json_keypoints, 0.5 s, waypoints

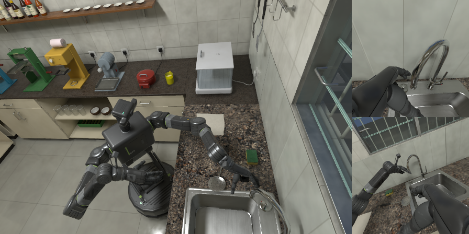R 440 -33 337, -21 79 -57, 97 26 0, 96, tips 15 -12 123, 21 106 124, 4 106 125, -13 107 122, -28 104 102. L 785 256 240, 54 -35 -77, -54 -84 0, 96, tips 15 12 123, 23 -106 124, 6 -106 125, -10 -40 66, -21 -39 60. Camera 990 -138 1206, -61 33 -72, 60 79 -15
{"right": {"points": [465.1, -127.8, 405.8, 384.1, -47.5, 336.9, 496.3, -17.8, 337.3], "thumb": [14.9, -12.0, 123.1], "index": [21.1, 105.6, 124.2], "middle": [3.9, 106.3, 125.3], "ring": [-12.5, 106.7, 121.6], "little": [-28.1, 104.4, 102.2]}, "left": {"points": [719.5, 297.0, 332.1, 753.3, 206.7, 240.1, 815.8, 304.4, 240.3], "thumb": [15.1, 12.3, 123.0], "index": [23.2, -105.6, 124.3], "middle": [5.9, -106.1, 125.3], "ring": [-10.1, -40.2, 66.5], "little": [-21.3, -39.1, 60.1]}}

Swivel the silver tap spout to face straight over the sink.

{"right": {"points": [465.2, -127.9, 405.9, 384.2, -47.6, 336.9, 496.4, -17.9, 337.3]}, "left": {"points": [710.4, 273.1, 329.8, 743.5, 181.7, 238.6, 807.3, 278.5, 238.4], "thumb": [15.0, 11.9, 123.1], "index": [22.6, -105.6, 124.3], "middle": [5.5, -106.2, 125.3], "ring": [-10.2, -40.2, 66.7], "little": [-21.1, -39.2, 60.1]}}
